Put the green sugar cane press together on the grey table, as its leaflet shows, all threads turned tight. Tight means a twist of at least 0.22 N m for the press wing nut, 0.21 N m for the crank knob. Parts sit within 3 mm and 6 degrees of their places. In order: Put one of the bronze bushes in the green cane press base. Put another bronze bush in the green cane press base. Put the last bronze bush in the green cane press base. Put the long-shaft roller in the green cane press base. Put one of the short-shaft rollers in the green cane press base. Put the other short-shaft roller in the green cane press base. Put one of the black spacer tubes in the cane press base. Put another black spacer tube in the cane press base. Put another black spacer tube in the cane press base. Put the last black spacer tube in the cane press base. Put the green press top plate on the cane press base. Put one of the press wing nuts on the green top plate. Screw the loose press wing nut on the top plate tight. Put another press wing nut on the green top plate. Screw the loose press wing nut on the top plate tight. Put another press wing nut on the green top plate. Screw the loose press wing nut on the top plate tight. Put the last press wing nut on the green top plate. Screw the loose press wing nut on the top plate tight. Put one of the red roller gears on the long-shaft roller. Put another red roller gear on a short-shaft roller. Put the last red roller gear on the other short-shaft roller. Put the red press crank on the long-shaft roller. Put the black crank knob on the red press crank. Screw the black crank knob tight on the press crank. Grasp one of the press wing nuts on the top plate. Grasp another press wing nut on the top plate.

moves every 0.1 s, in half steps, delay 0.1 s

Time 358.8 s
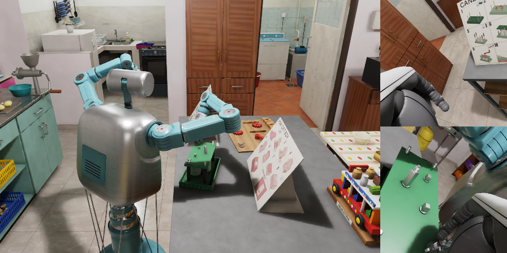C524 R509678607499600500429499429009t515529625i515564625m506544575e544633561 L425643720500600501436500424016t515475624i515432625m506456574e342623690

R500500500500550500500
R500500500500552500500t502501500
R500500500500552500500t503501500
R500500500500550500500t504501500i499499500
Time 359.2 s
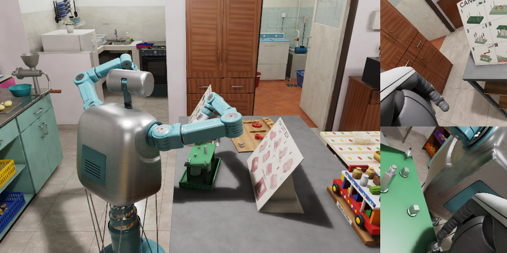C524 R509678607499600500408499461010t512529625i516564626m506544575e545634552 L425643720500600501436500424016t515475624i515432625m506456574e342623690

R500500500500550500500t505502500
R500500500500552500500
R500500500500552500500t506502499i499499499e495500452
R500500500500552500500t507502499
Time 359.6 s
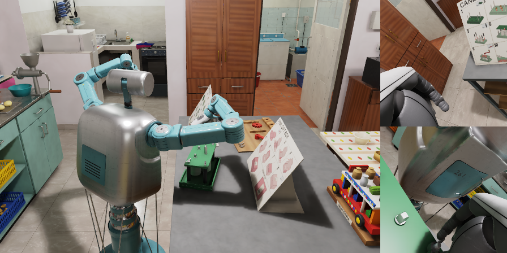C524 R509678607499600499400499498010t512529625i516564626m506544575e544636542 L425643720500600500436500424016t515475624i515432625m506456574e342623690

R501500502500552500500t509503499
R501500502500552500500
R502500499500552500500t506503500i499498500m500500499
R502500499500542500500t505507499i500495499m500500498
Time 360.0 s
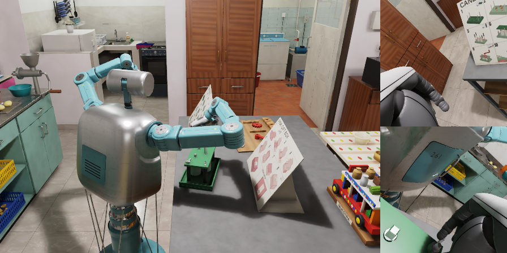C524 R509678607499600499406500535011t511528624i516564625m506544575e543637532 L425643720500600501436500424016t515475624i515432625m506456574e342623690

R501500502500528500500t506510498i501491497m500500497
R502500501500520500500t507511498m500500497
R502500501500520500500t508509499i500493498m500500497
R502498501502520499500t509510499i500491498m500500497
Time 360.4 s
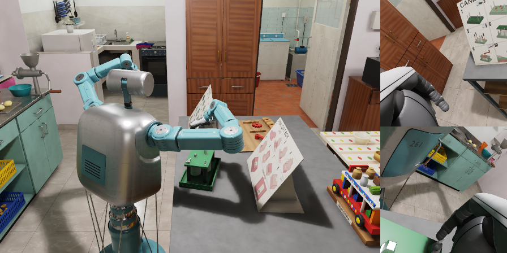C524 R509678606499600499416500555009t507529623i517563625m506544572e541639527 L425643720500600501436500423016t515475624i515432625m506456574e342623690

R504498501501518498500m500500497
R505500503500518500500t510508499i499492498m500500497
R503500503500520500500t510505499i498494498m500500497
R505500503500520500500t510503500i498496499m500500497
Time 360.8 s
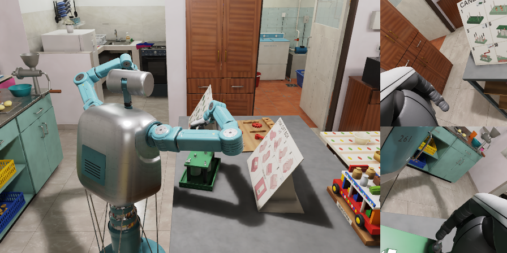C524 R509678606499600500424500565007t505531623i518562625m506544568e540640524 L425643720500600501436500423016t515475624i515432625m506456574e342623690

R505500503499520498500t511502500i498498499
R505500503499520498500t511502501i498499499m500501500
R505500503500520500500t511501501m500500502
R502500499500498500500i498500500m500500503
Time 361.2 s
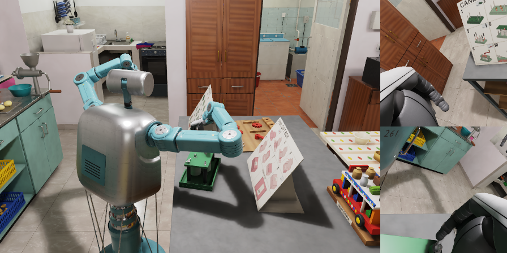C524 R508678607499600499433500574008t504530623i517562625m506544566e539641522 L425643720500600501436500423016t515475624i515432625m506456574e342623690

Rm500499503
Rm500500503
Ri499499500m500500502
hold
hold
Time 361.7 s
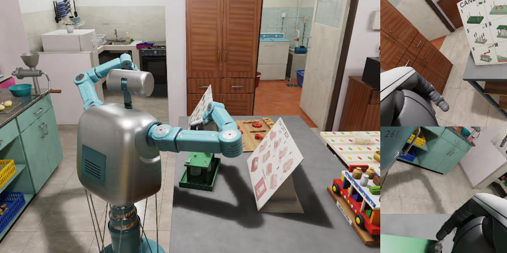C524 R508678606499600499432500573008t504530623i517563625m506544570e539641522 L425643720500600501436500423016t515475624i515432625m506456574e342623690

R501500502500480500500t510501501i499500500m500500501
R501500502500456500500t510498501i499503500m500500502
R502486501500462500500t509496501i498505500m500499503
R502468501t507496501i498505500m500500502
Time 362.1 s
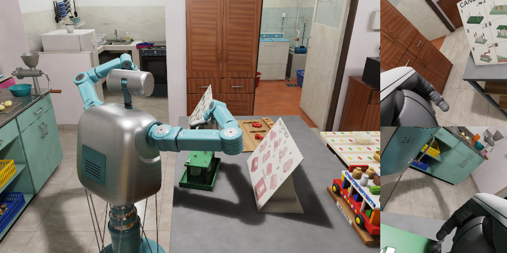C524 R509678607499600499418500558010t509529624i517564625m506544571e541640526 L425644720500600501436500423016t515475624i515432625m506456574e342623690

R522468511500512500500t506497501i498504500m500500502
R551482525500532500500
R578506543500546500500t500499500i500501500
R593528551500552500500t499504500i500497500e504502507
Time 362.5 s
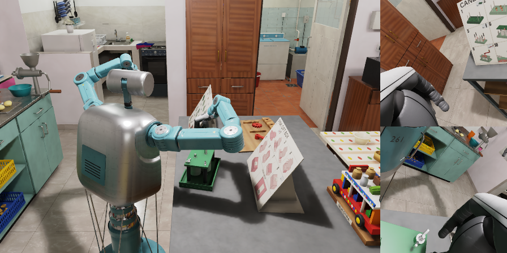C524 R516673611499600499426500567016t516525625i515569626m506544574e541638528 L425643720500600501436500424016t515475624i515432625m506456574e342623690

R600540553499554498500t499507500i500494500e506500513
R602544555499554498500i500494500e506502523
R605544556501546498500t500503500e510502535
R604542554501538498500t501505499i501494499e511504540
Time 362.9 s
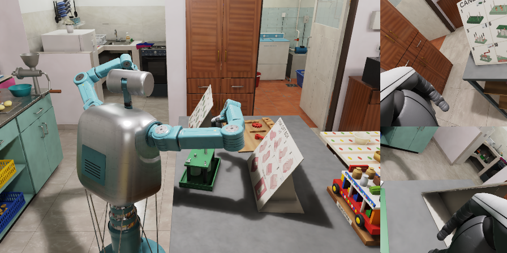C524 R537681622498600499457500590008t515531625i515563626m506544574e542639531 L425643720500600501436500423016t515475624i515432625m506456574e342623690

R602542555501534498500t500502500i500498500e512504551
R603542557499532498500t500504499i500497499e511506561
R600540555499530498500t500499500i500501500e508506566
R597542552501530498500t500499500e504508567
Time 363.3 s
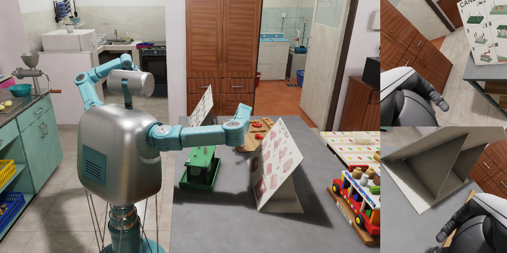C524 R560690635499600499481501598002t515534624i516560625m506544574e545640542 L425643720500600501436500424016t515475624i515432625m506456574e343624690

R586540547501528498500
R571532539501522498500
R549520528501516498500
R532512518501510498500
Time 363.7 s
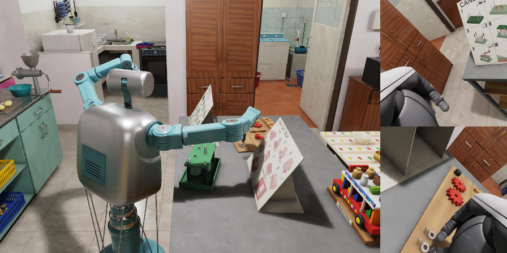C524 R577697643499600500499500600004t515533624i516561625m506544574e545642557 L425644720500600501436500423016t515475624i515432625m506456574e342623690

R517506510
R505504503499502498500
hold
hold
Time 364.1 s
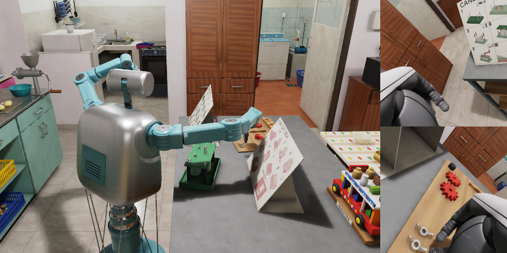C524 R580698645500600500503500600004t515533624i516561625m506544574e545644561 L425643720500600501436500423016t515475624i515432625m506456574e342623690

R496510499500498500500
R494522500
R496526499
R500526500
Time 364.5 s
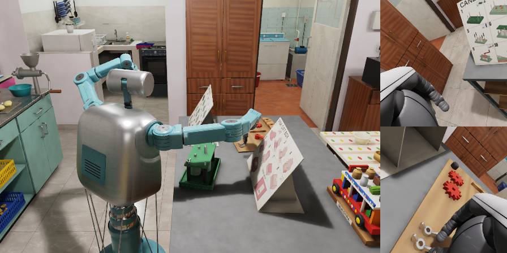C524 R579701645500600500502500600004t515533624i516561625m506544574e545645560 L425643720500600501436500423016t515475624i515432625m506456574e342623690

R500524500
R500520500
R500514500
R500512500
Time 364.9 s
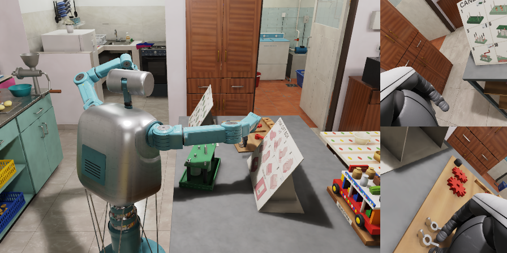C524 R579706645500600500502500600004t515533624i516561625m506544574e545647561 L425643720500600501436500423016t515475624i515432625m506456574e342623690

R500510500
hold
R500502500
Rt500503500i500499500
Rt500505500i500496500
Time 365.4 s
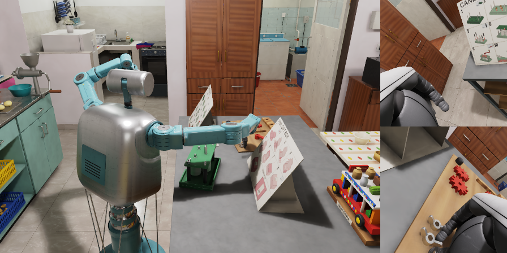C524 R579708645500600500502500600004t515533624i516561625m506544574e545648561 L425643720500600501436500423016t515475624i515432625m506456574e342623690

Rt500505500
Rt500505500i500496500
Rt500505500i501496500
Rt500505500i501496500
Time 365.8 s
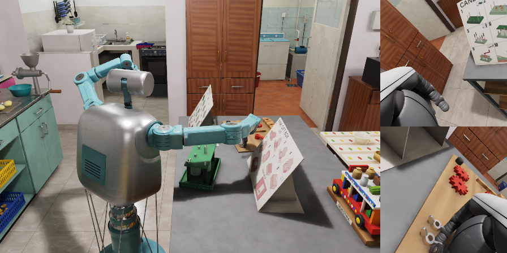C524 R579708645500600500502500600000t515538625i516557625m506544574e545648561 L425643720500600501436500423016t515475624i515432625m506456574e342623690

Rt500501500i500499500
Rt500504498i500496498m500500499
Rt501508496i501492496m500500497
Rt501510496i502490496
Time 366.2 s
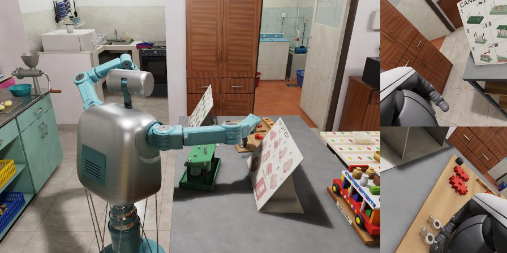C524 R579708645500600500502500600000t515540625i516555625m506544574e545648561 L425643720500600501436500423016t515475624i515432625m506456574e342623690

Rm500500497
R500496500m500500497
R500488500m500500497
R500480500m500500497
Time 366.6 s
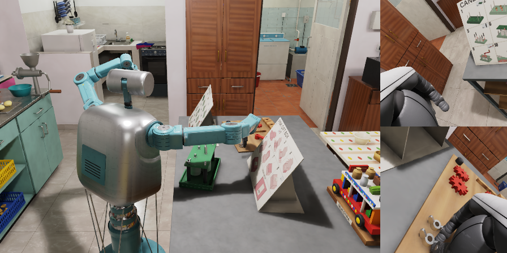C524 R579707645500600500502500600000t515540624i517555625m507544570e545648561 L425643720500600501436500423016t515475624i515432625m506456574e342623690

R500472500
R500468500i501492497m500500497e499478498
R500468500
R501472502
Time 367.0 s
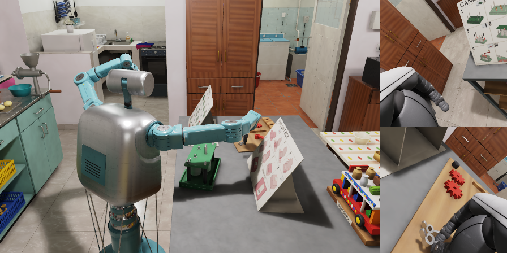C524 R579701645500600500502500600000t515540624i517555625m507544567e545645560 L425644720500600501436500423016t515475624i515432625m506456574e342623690

R500480500m500500497
R500490500
hold
hold
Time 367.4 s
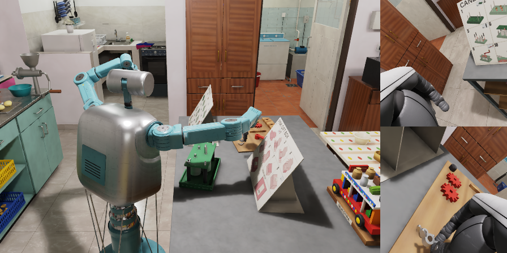C524 R579698645500600500502500600000t515540624i516555625m507544564e545643560 L425643720500600501436500423016t515475624i515432625m506456574e342623690

R487492491500494500500
R473482478501486502500
R461470463502480501500
R447464452502474501500
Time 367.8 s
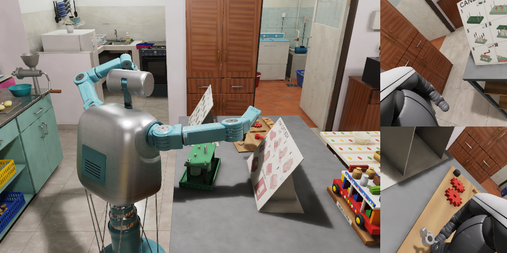C524 R575695642499600500495500600000t515540624i516555625m507544563e545642557 L425643720500600501436500424016t515475624i515432625m506456574e342623690

R435454443501468502500
R427448437501462502500e495488437
R422444434501460502500e491486436
R421446433501460504500e490490442
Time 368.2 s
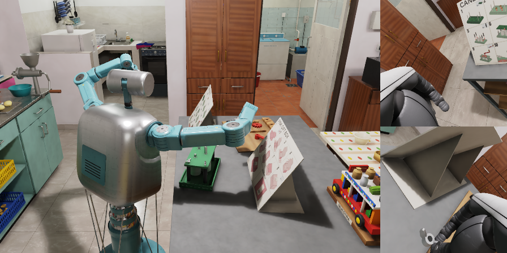C524 R561685630499600501471498596000t515540624i516555625m507544563e545640543 L425644720500600500436500423016t515475624i515432625m506456574e342623690

R421444433501460504500e488492447
R421446433499460504500
R422444434499462504500
R427452437499464504500
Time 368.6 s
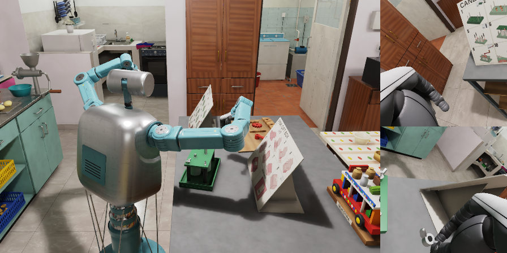C524 R544673615497600502445497583000t515540624i516555625m507544563e542639530 L425643720500600501436500424016t515475624i515432625m506456574e342623690

R440472448499468502500
R456496460499476502500
R473514478499486502500
R490522492
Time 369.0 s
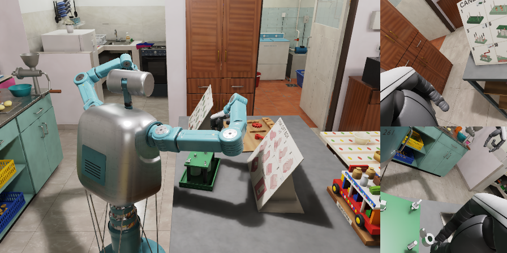C524 R532669605496600501429497570000t515540624i516555625m507544563e540640524 L425643720500600500436500424016t515475624i515432625m506456574e342623690

hold
R500504500
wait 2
R500504500501500502500
R500508500
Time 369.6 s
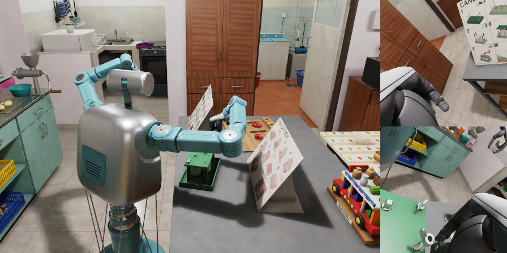C524 R531671604496600500428497569000t515540624i516555625m507544563e540641523 L425643720500600501436500423016t515475624i515432625m506456574e342623690

R499510502t502509497m500501499
R499510502
R500510500
R500508500
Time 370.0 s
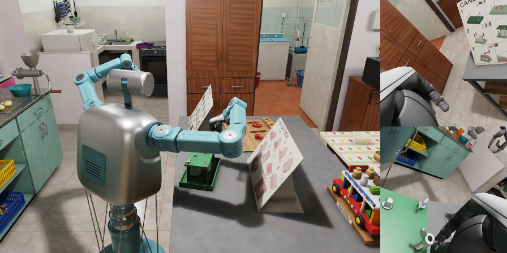C524 R531673605495600501428496569000t516540624i516555625m507545563e540642523 L425643720500600501436500423016t515475624i515432625m506456574e342623690

R500506500
R500506500
R500506500
R500506500
